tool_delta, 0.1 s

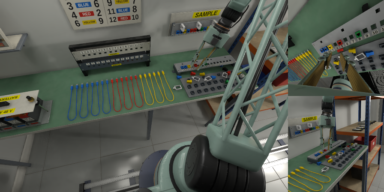R 367 638 675, -30 93 -20, 89 20 -41, 38. Base. Camera 1579, 0 84 55, 100 0 0

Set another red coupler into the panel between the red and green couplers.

R497508501492506484500 B500500500
